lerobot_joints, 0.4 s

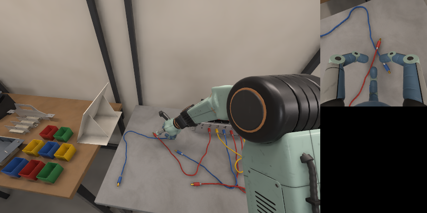R joints -17 32 106 60 27 17, 512 274 966, 22 51 -83, 64 -72 -27, 28, tips 0 -22 133, 20 11 133, -19 11 132. Torso joints 305. Base. Camera 54 222 1565, 75 11 -66, 14 -99 0
{"j1.pos": -17.4, "j2.pos": 31.7, "j3.pos": 105.9, "j4.pos": 60.5, "j5.pos": 27.0, "j6.pos": 17.0, "grip.pos": 20, "thumb_x.pos": 0.0, "thumb_y.pos": -21.7, "thumb_z.pos": 132.6, "index_x.pos": 19.6, "index_y.pos": 11.4, "index_z.pos": 133.1, "middle_x.pos": -18.9, "middle_y.pos": 11.1, "middle_z.pos": 132.3, "t1.pos": 304.7, "forward.pos": 0.0, "left.pos": 0.0, "turn_left.pos": 0.0}

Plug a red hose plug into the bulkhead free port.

{"j1.pos": -18.8, "j2.pos": 32.5, "j3.pos": 108.8, "j4.pos": 80.8, "j5.pos": 22.8, "j6.pos": 23.0, "grip.pos": 20, "thumb_x.pos": 0.0, "thumb_y.pos": -21.8, "thumb_z.pos": 131.9, "index_x.pos": 19.4, "index_y.pos": 12.0, "index_z.pos": 133.4, "middle_x.pos": -18.9, "middle_y.pos": 11.0, "middle_z.pos": 132.4, "t1.pos": 304.7, "forward.pos": 0.0, "left.pos": 0.0, "turn_left.pos": 0.0}
